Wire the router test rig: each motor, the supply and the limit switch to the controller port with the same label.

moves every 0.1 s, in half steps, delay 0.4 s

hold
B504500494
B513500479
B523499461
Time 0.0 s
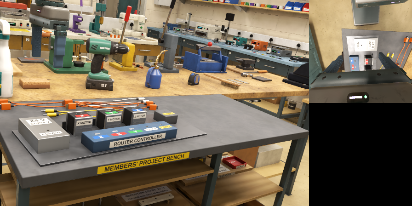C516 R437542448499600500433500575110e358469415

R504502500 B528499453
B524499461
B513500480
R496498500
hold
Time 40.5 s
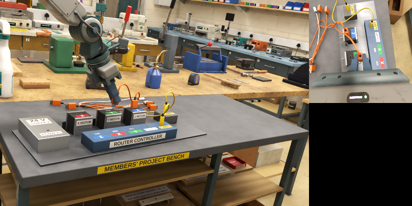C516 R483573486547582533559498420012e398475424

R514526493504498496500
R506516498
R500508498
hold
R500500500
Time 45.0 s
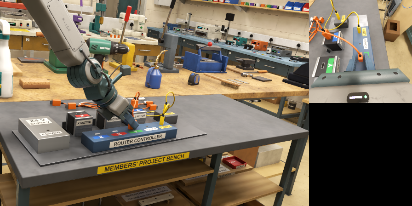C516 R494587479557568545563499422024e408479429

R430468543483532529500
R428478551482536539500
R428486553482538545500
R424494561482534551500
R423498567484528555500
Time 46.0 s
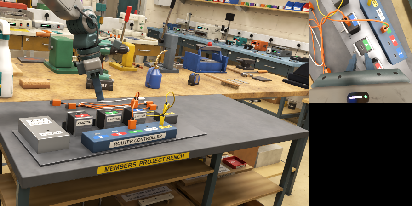C516 R462575500520598504521500402024e402478438

R423518579490494562500
R427526575490492558500
R435530567490492550500
R448534554492492538500
R464536539495494526500
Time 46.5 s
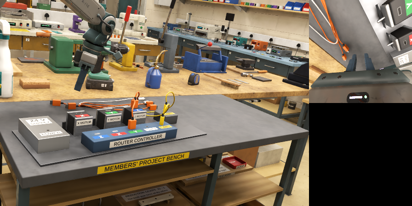C516 R439576521463593493518500402024e422495455

R479528523499498514500
R490518510
R498508502500500500500
hold
hold
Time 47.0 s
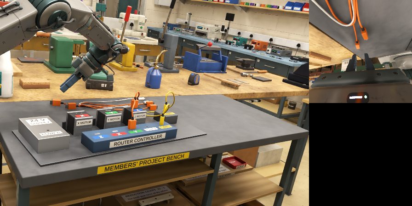C516 R425585536433572483524500403024e431515469

hold
R498508498
R496516498
R492528496
R490538494500498500500
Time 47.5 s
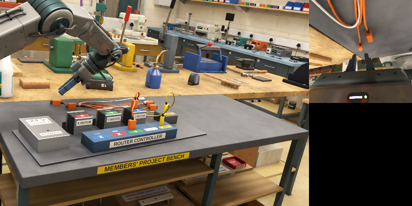C516 R425586537432572483524500403024e432516470

R492538494
R494530498
R496518498
R498510500
R500504500
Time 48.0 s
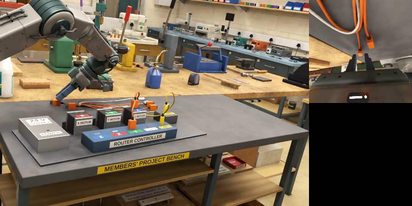C516 R423594536432572483525500403024e433518471

hold
R500500500500500500476
hold
hold
hold
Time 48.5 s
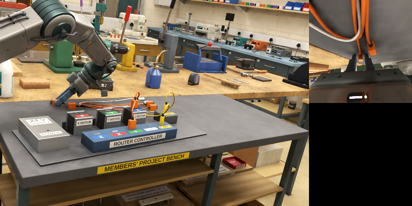C516 R422597536433572483525500403024e433519471

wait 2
R502488498
R504472496502500498500
R512448490504498490500
R523430481505494482500
R537422469509490468500
R548424460512488457500e442406450
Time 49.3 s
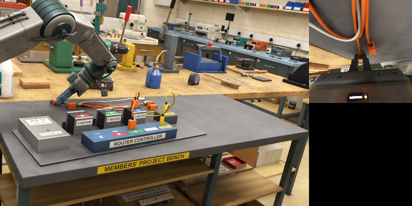C516 R422595536433572483525500403012e433517470

R558434454518486449500
R564448451520484445500
R568462449522484443500
R568470449524484443500
R568478449526484443500
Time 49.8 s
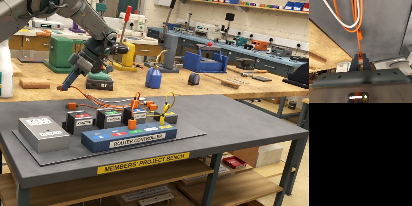C516 R432577528456589486532501405012e421496458

R568482449526484445500
R568488451528484447500
R568492453530484447500
R566500451532484449500
R560504456532486453500
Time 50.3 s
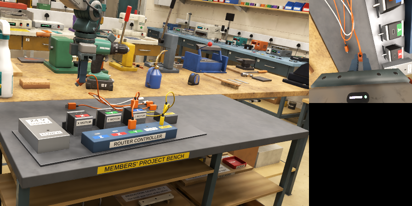C516 R450569514509599505547500412012e400477439

R541506470523490469500
R521506485511496486500
R514506491506498492500
R510508492506498492500
R510508492506498492500
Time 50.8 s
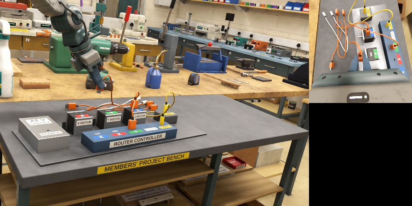C516 R467568501549580535559499419012e387472430

R510510494504498494500
R512510492504498494500
R512508492506498494500
R510516490506498494500e493504530
R512524488e499508536
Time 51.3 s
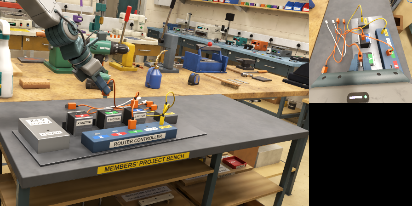C516 R471571499554573541561499421012e386472432

R508520494502500496500e503506526
R504512496e505504514
Re502502506
hold
hold
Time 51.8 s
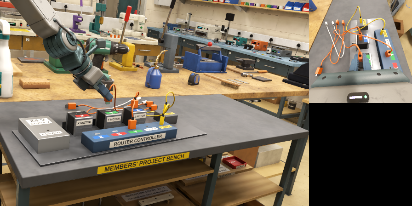C516 R473575497557569545562500422012e385473440

R502502500
R502506500498498500500
R502510500
R502510500
R500510500
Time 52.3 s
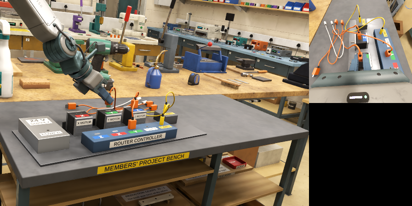C516 R474576496557569545562499422012e386473441

R500508500
R500508500
R500510498
R500514498
R500516500500500502500
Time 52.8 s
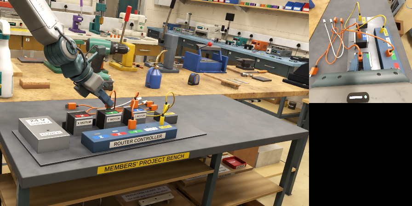C516 R474579497557569545563499422012e387474443

R502516500
R502520500
R502522500
R502522500
R500522500
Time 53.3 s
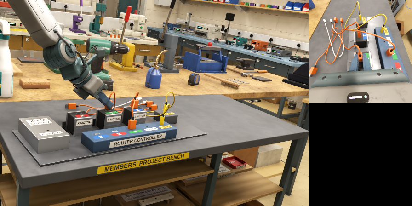C516 R474580496557568546563499422012e388475444

R500526500
R500528500
hold
hold
R502526500
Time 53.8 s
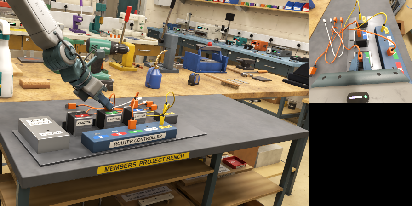C516 R474581496557568546563500422012e388475445

R502522500
R502514500
R502508500
R500502500
R500500500
hold
R500498500498500500512
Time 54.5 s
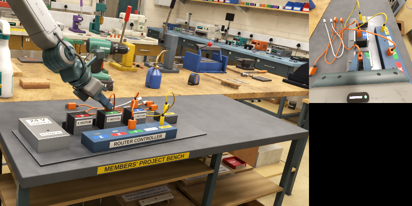C516 R474581496557568546563500422012e388475445

hold
hold
hold
hold
hold
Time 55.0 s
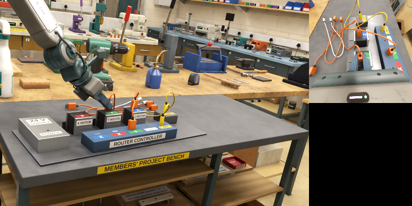C516 R474581496557569545563499422024e388475444

R498488498
R494472498502502500500
R490448502504508504500
R488432510508516508500
R495424522516530511500
R501428534525544517500
R510446546531552523500
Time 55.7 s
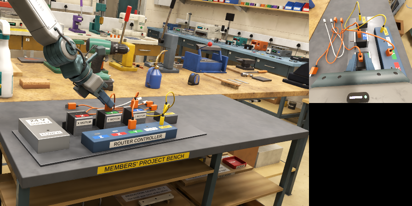C516 R473577496557569545562500421024e385473439

R516462547537556525500
R522474551541560524500
R522480559545562526500
R525486565547562526500
R529490565549560526500
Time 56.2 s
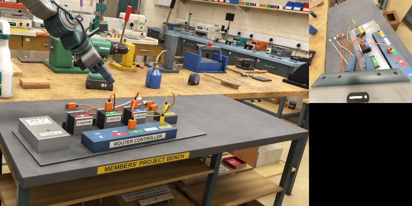C516 R473559505561570537528526407024e379472437

R529496569551558528500
R529502573553556528500
R531508577555554530500
R531510581555552532500
R535516583555548534500
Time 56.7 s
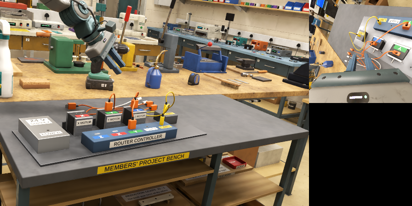C516 R480555522563571532466562429024e382477454

R535522585555546536500
R535530587556546538500
R536538589556544542500e556558552
R536548591554542544500
R536558589550538546500
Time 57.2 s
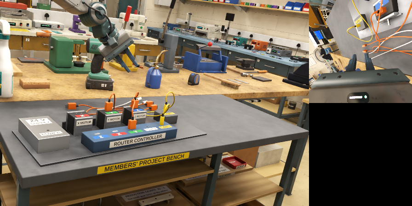C516 R488558544558572538424565493024e392487470

R533570579542532540500
R529576567531524533500
R518570549521516523500
R513560530510508512500
R509542514504502504500
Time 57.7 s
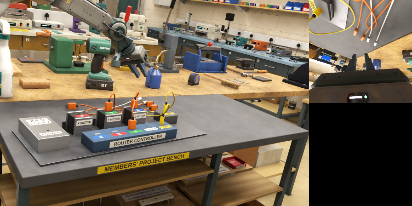C516 R498571568546572551415519549024e409506483

R502526506
R500510502
hold
hold
R498508500500498500496
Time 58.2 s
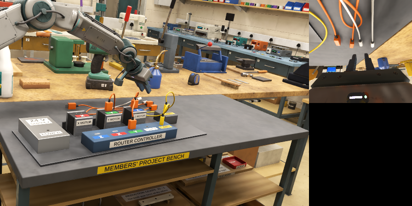C516 R502587578541572556420499559024e416519488

R496518502500496498500
R498528504500494498500
R498534504500494500500
R500534502
R500528502
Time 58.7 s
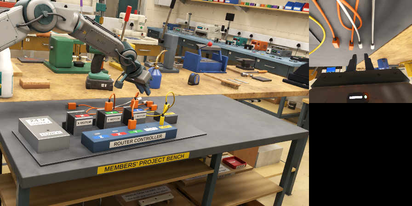C516 R502589578540572557419499558020e417520487

R500518502
R500512500
hold
hold
R500500500500500500480
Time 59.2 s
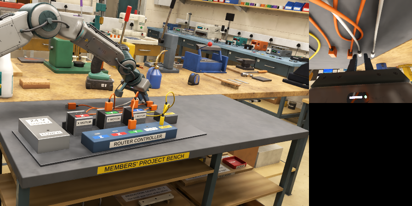C516 R502597579539572558417500556020e420523488

hold
hold
hold
hold
hold
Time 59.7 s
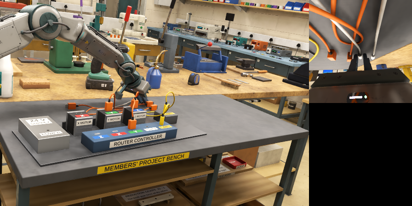C516 R502598579539572558417500556011e420524488

R498486496
R494468492
R483440483502504506500
R471422473505508514500
R456412456507512522500
R442414440511516532500
R431422427514522541500e453410438
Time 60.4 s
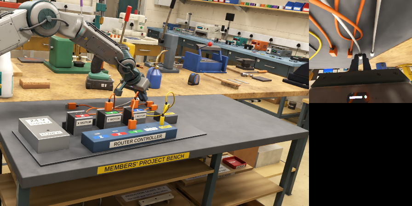C516 R500591577538572558418498557011e418518486

R427432419514526549500
R426444411512530554500
R430454401510534560500
R440462394509536564500
R450470394507538566500
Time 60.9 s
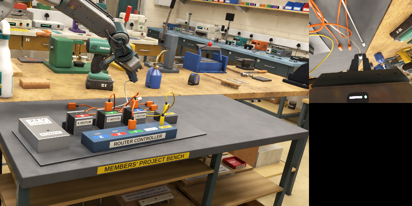C516 R484569561525576560435467568011e407494471

R468478393503538568500
R488484394499538568500
R510494398495540568500
R530502399491540568500
R552510404489538567500
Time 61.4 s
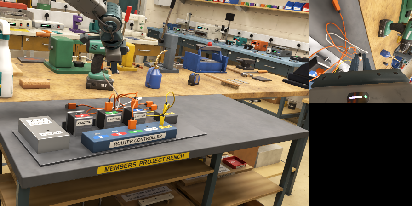C516 R469559533501579562489439578011e399481452

R568516409485538565500
R581524417482536559500
R589532424482532553500
R591542434484526547500
R586552445485520537500
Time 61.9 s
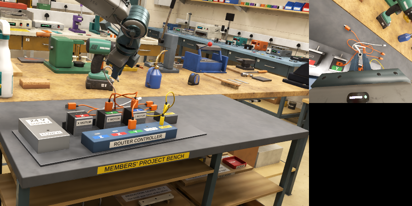C516 R479559506474577559553460575011e413487450

R568558459489514524500
R549558472495508514500e558576494
R529550485
R516542491
R506526496
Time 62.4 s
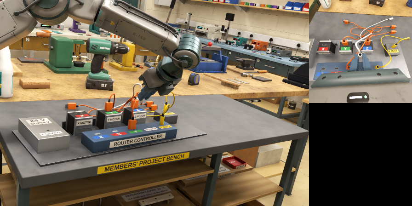C516 R502571489457572555577497564011e441512448

R502514500
R500506500498500500500
hold
R500500500
hold
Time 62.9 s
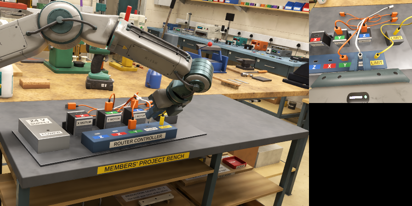C516 R506581487456571556578499563011e446520448

hold
R496504502504500502500
R494506502506500504500
R496508500504500504500
R498510500
R498510500
R500510500
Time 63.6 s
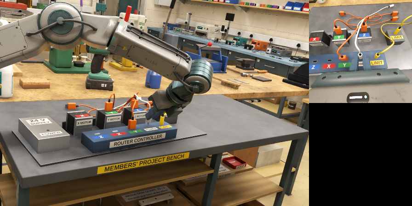C516 R506582487456570556578499563011e447520447

R500512500
R500514500
R500518500
R500520500
R500524500
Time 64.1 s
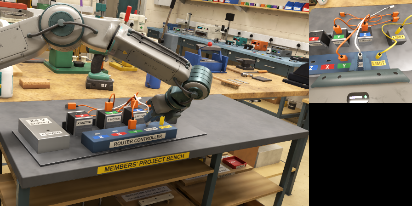C516 R505584487455568557578499563011e447521447

R500528500
R500532500
R500528500
R500528500
hold
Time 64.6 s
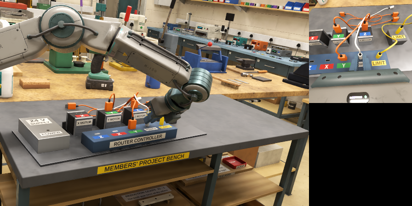C516 R505585487455568558578498563011e448522447

R502502502500500500500
R500504502496500500500
hold
hold
hold
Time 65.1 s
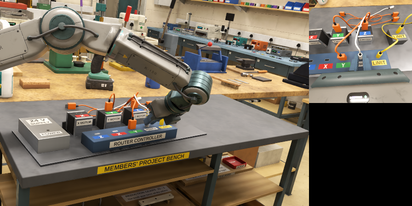C516 R505585487454567559578498563011e448523446

hold
R498508500496500498500
R498512500494500498500
R500516500
R500520500
R500524500
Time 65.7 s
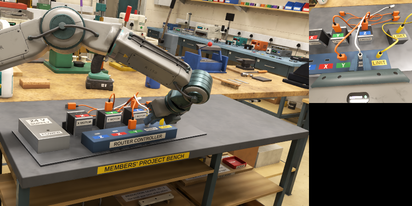C516 R505585487454568558578499563011e448522447

R500526500
R500528500
hold
hold
R498530500
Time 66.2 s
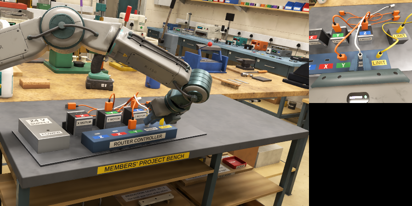C516 R505585487455568558578499563011e448522447

R498534500
hold
hold
hold
R498528502
R498524502
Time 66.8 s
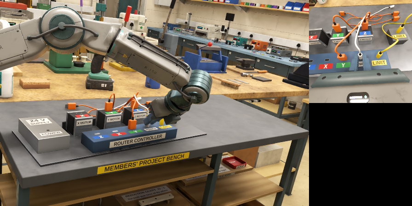C516 R505586487455567558578498563012e448522447

R498518502
R498510502
R498506502
R498502502
hold
R498502500498500500513
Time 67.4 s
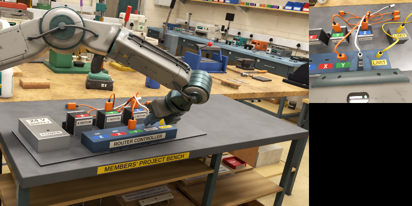C516 R505586487455568557578499563011e448522447

hold
hold
hold
hold
hold
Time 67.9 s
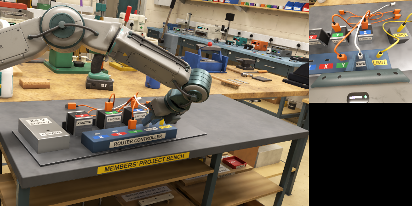C516 R505586487455569556578500563024e447522448

R504486498
R508470498
R514444501502498494500
R518422511506496488500
R519414529509490474500
R518420547512482459500
R513436568514474445500
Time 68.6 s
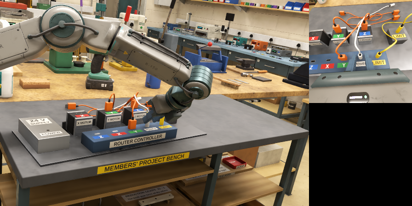C516 R506581487455570556578500563024e447521447

R509456578514470437500
R505474584511468433500
R503484586507468432500e442452542
R503494586503468432500e442460544
R501500588499466432500
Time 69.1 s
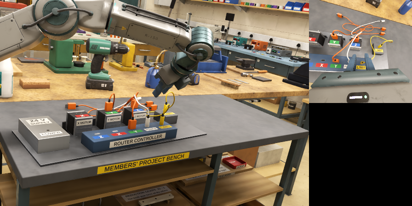C516 R511561499473577558561467573024e439511450

R499508586493466434500
R497514588489468434500
R497522588483468435500
R497532588479466435500
R497542586475468437500
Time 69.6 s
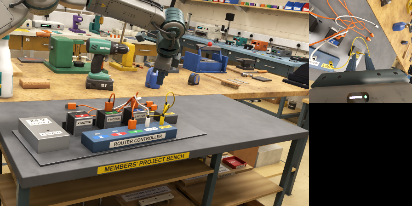C516 R512559523506582558504442581024e425501461

R495554584474470439500
R493566578476474447500
R495574566478480459500
R498572546485488475500
R497562528493494486500
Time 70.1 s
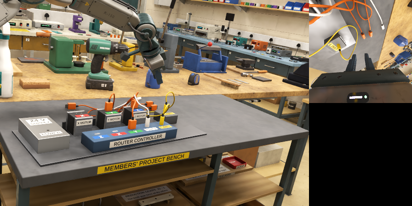C516 R511567547538578550450472582024e414503475

R498542512498498494500
R498524506
R500510502
hold
hold
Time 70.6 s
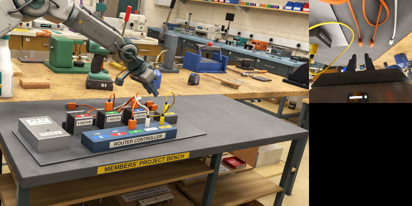C516 R509585560552572545435499576024e412512485

hold
R502508500
R504518502
R506530506500498500500
R508536508500496500500
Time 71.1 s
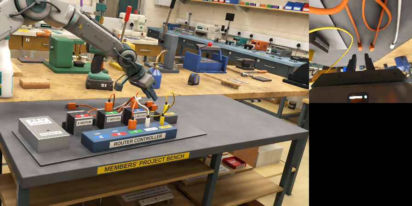C516 R510587561553572545435500576024e413513486

R508536506
R506528504500498500500
R500520502
R502512500
hold
